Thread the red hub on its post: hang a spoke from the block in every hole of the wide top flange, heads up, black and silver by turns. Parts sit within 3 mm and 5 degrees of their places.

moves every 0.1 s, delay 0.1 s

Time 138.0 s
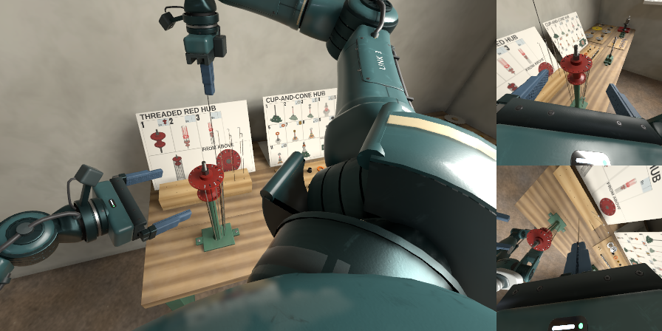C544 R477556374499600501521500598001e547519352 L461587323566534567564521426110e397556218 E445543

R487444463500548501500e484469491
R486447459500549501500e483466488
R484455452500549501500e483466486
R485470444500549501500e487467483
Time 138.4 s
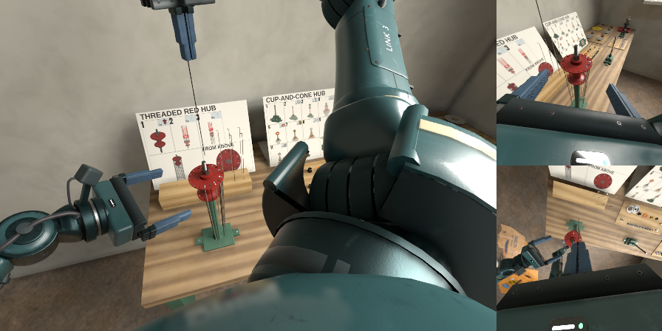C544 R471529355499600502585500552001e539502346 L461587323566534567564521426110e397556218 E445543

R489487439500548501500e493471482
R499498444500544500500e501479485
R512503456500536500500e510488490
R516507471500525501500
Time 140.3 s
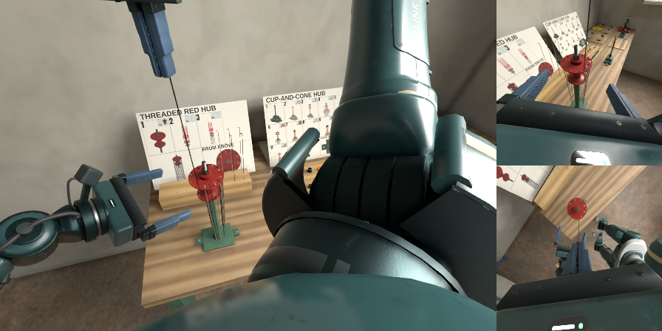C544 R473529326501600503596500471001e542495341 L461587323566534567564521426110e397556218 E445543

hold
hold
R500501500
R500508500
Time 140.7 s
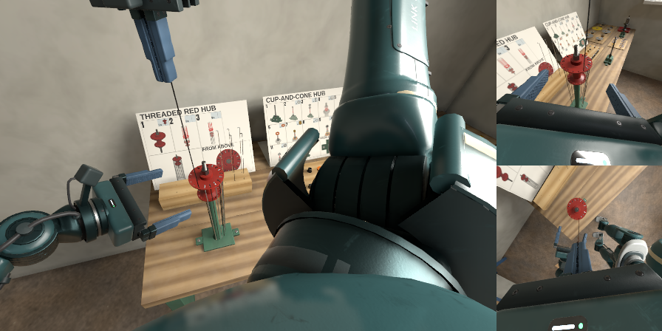C544 R473531326501600503596500471001e543495341 L461587323566534567564521426110e397556218 E445543

R500518501
R500532502
R500544502e504514508
R500551501e503517510
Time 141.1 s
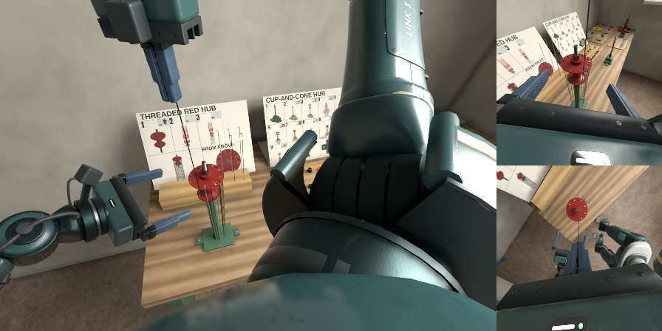C544 R473541326501600503596500471001e543498343 L461587323566534567564521426110e397556218 E445543

R500553501e500525514
R500553502
R500553502
R501553501
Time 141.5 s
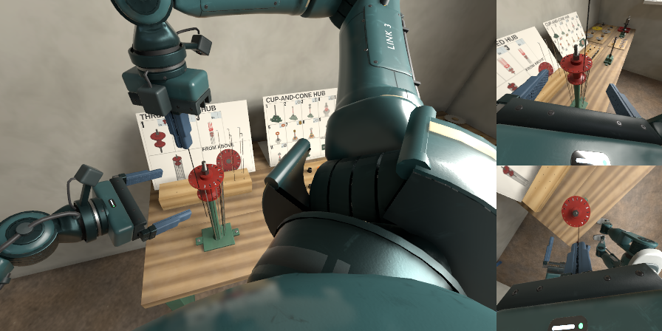C544 R473564327501600503596500471001e543507348 L461587323566534567564521426110e397556218 E445543

R501551501e496524510
R500546501e495522509
R500539501e495520507
R500527501e497517505
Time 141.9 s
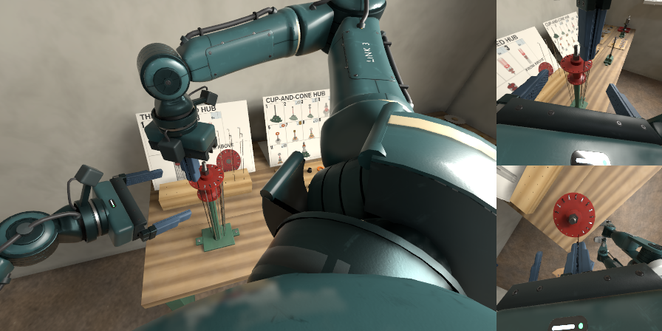C544 R473585327501600503596500471001e542517352 L461587323566534567564521426110e397556218 E445543

R500517501
R500508500
R500503500
hold
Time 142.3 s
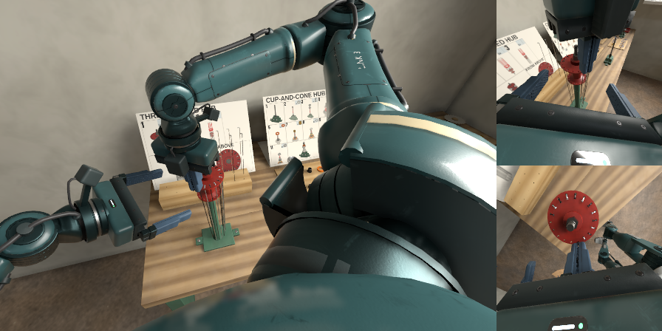C544 R473591327501600503596500471001e541522353 L461587323566534567564521426110e397556218 E445543

hold
hold
R500500500500500500521
hold
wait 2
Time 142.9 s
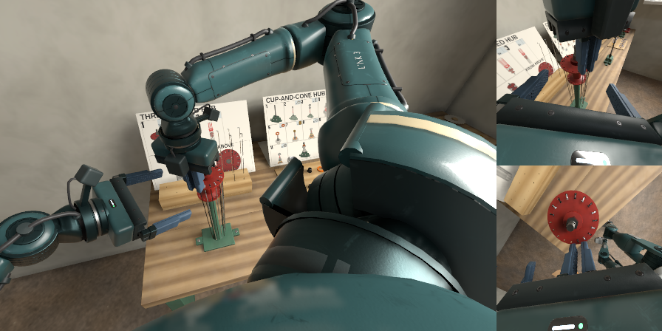C544 R473591327501600503596500471013e541522354 L461587323566534567564521426110e397556218 E445543

hold
hold
R500495500
R500487500
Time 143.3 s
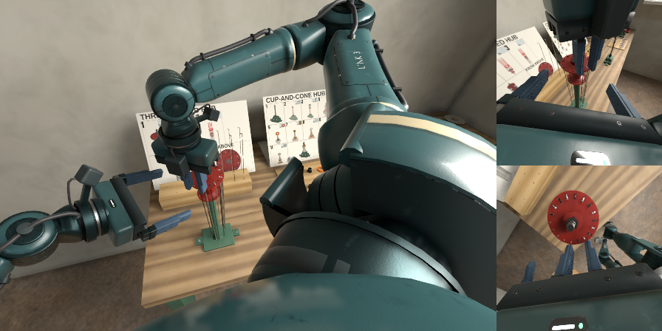C544 R473591327501600503596500471022e541522354 L461587323566534567564521426110e397556218 E445543

R500477501
R501468503
R502470513500503500500
R502481529500508500500
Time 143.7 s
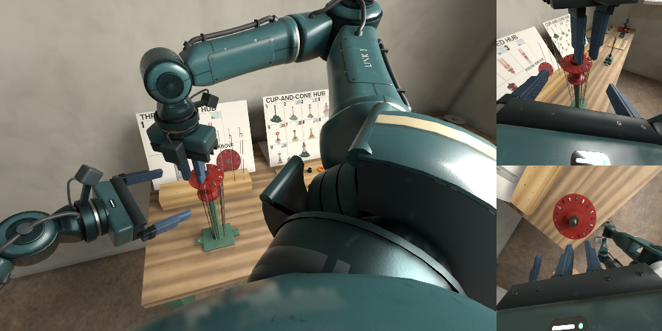C544 R473582328501600503596500471022e543520353 L461587323566534567564521426110e397556218 E445543

R503493545499515500500
R505500557499521500500
R506504562500524500500e510507499
R506506563500525500500e504505500
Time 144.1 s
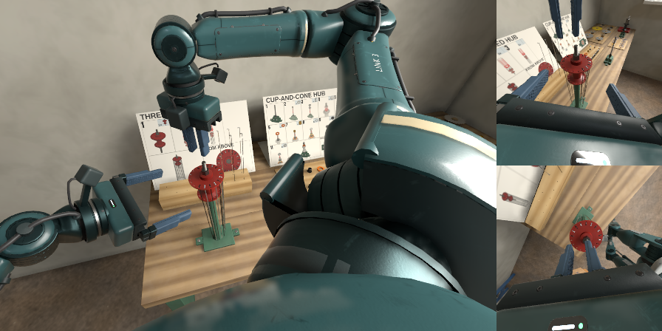C544 R474577345501600502588500452022e548523352 L461587323566534567564521426110e397556218 E445543

R505507564500526501500e499503501
R505510564500526501500
R504512562500526501500
R504514558500526501500e484507505
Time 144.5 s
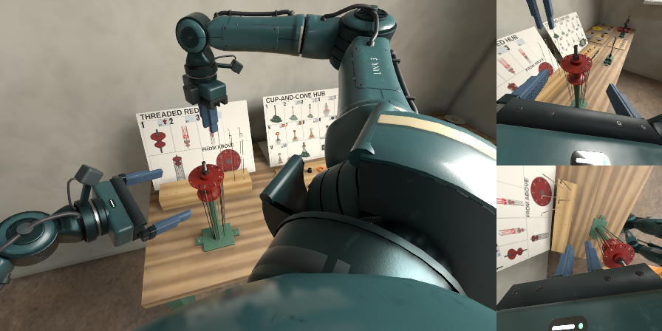C544 R477581373501600500564500423022e549525353 L461587323566534567564521426110e397556218 E445543

R503518548501524501500
R502526533501520500500
R501527519501515500500
R499522508501508500500
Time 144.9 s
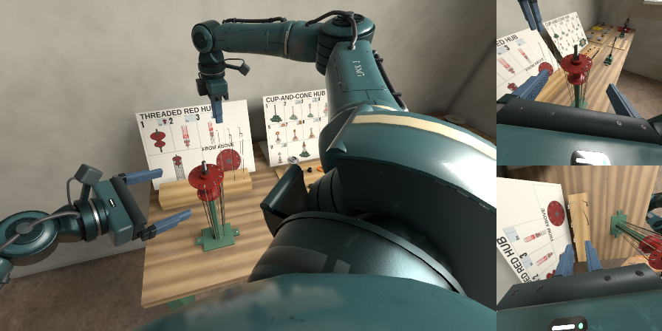C544 R479588393501600499533499406022e542527354 L461587323566534567564521426110e397556218 E445543

R499513502
hold
R500501500
hold
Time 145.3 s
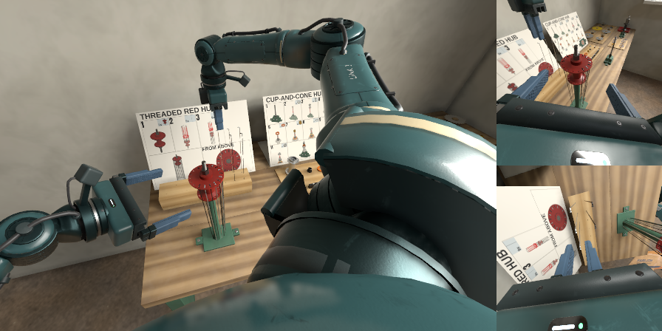C544 R479595395501600500527500404022e541529355 L461587323566534567564521426110e397556218 E445543

hold
hold
R500506500
R500512500
R500512500
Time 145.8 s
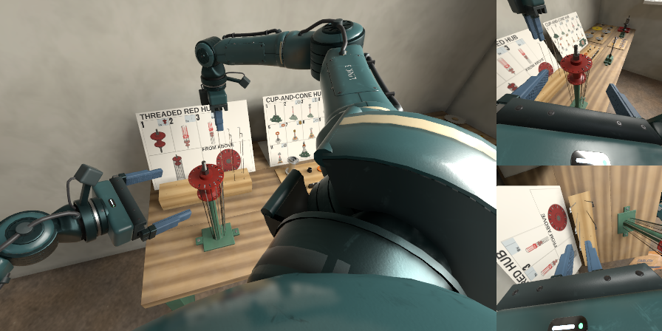C544 R479596395501600500527500404022e541529355 L461587323566534567564521426110e397556218 E445543

R500507500
hold
R500501500
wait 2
R500500500500500501478
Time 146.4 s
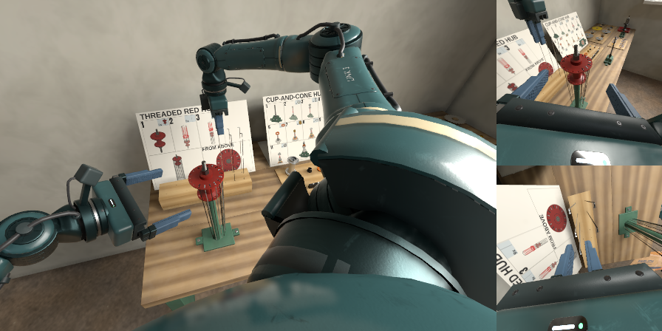C544 R479599395501600500527500404022e540530355 L461587323566534567564521426110e397556218 E445543

hold
hold
hold
hold
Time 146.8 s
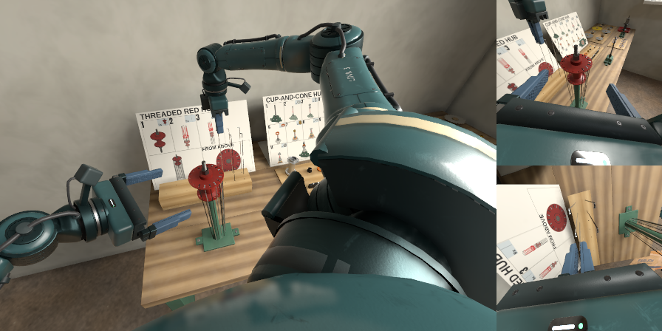C544 R479599395500600500527500404002e541531355 L461587323566534567564521426110e397556218 E445543

hold
R500498500
R500491499
R500481499
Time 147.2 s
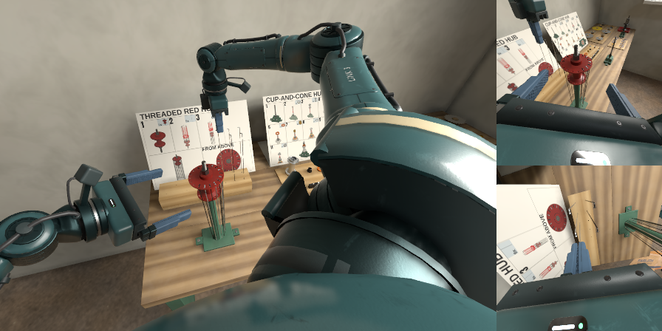C544 R479598395500600500527500404001e541530355 L461587323566534567564521426110e397556218 E445543

R500466500e501487498
R500454499
R499451495500495499500
R498454491500488499500
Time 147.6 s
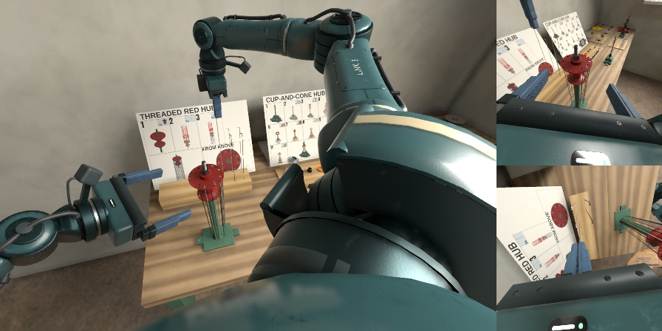C544 R479583394500600500527500404001e542526354 L461587323566534567564521426110e397556218 E445543

R496457485500478500500
R495461480500468500500
R494463477499458500500e500488497
R493464476499450499500e497486497
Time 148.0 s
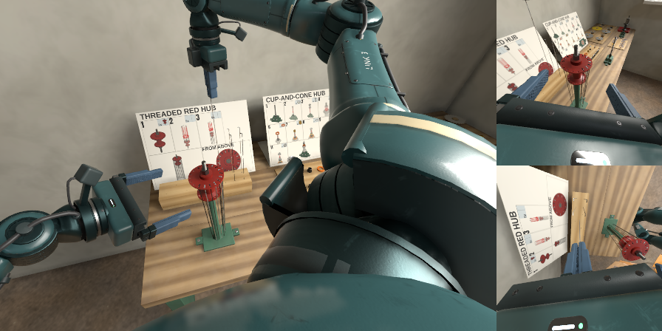C544 R477565387499600500562501421001e543522353 L461587323566534567564521426110e397556218 E445543

R492464476499446499500e495487497
R491465475499444500500e493488497
R491465475499444500500e491487497
R490464474500443500500e489487497
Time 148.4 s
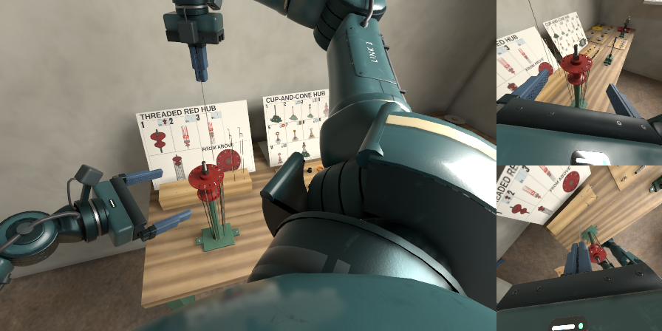C544 R473548376500600499600500500001e540515351 L461587323566534567564521426110e397556218 E445543

R489464473499443499500e487483495
R489464472499444499500e487476491
R489465470500444499500e489470487
R490467468500444499500e490471486
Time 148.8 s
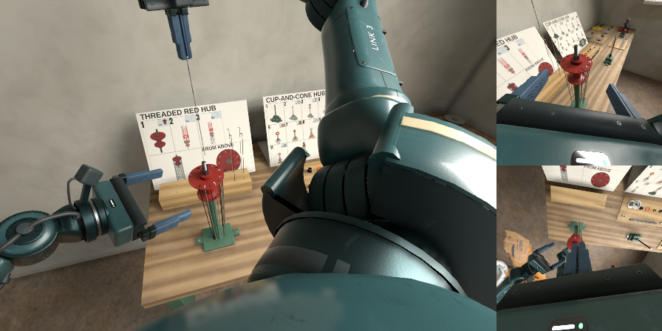C544 R469534365501600499574500567001e536508349 L461587323566534567564521426110e397556218 E445543

R489474462499443499500e491474486
R488482457499444499500e492480488
R490490454500444499500e494487492
R494497454500445499500e497489493
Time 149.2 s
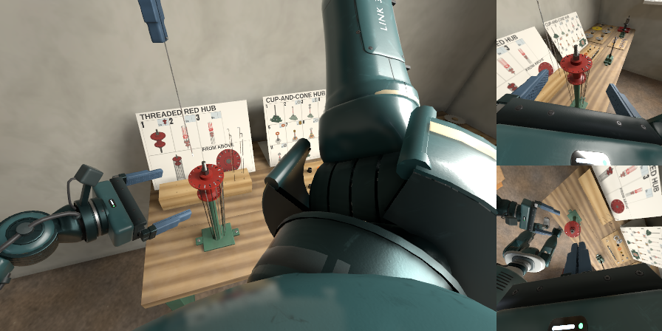C544 R464524348503600500500500600001e532497344 L461587323566534567564521426110e397556218 E445543

R501501458500448499500e503494496
R509502464500455499500e506501500
R512503473500465500500e508505502
R512505481499475500500e508505503
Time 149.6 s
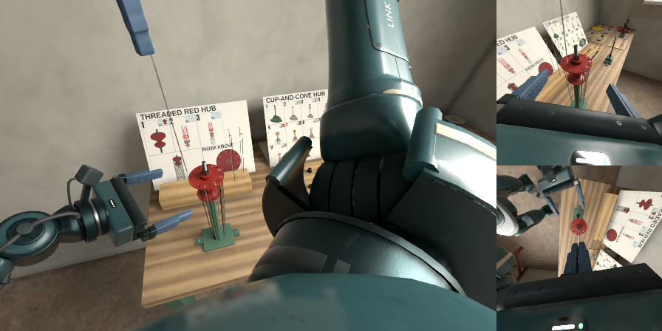C544 R465524331503600503434500575001e533495342 L461587323566534567564521426110e397556218 E445543

R508506490499485500500
R504507496
R501505499500498500500
hold
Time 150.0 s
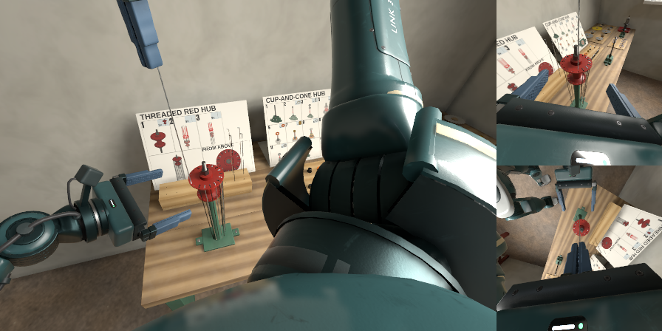C544 R468527327502600503421500561001e535497343 L461587323566534567564521426110e397556218 E445543

hold
hold
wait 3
R501502501
R503503503
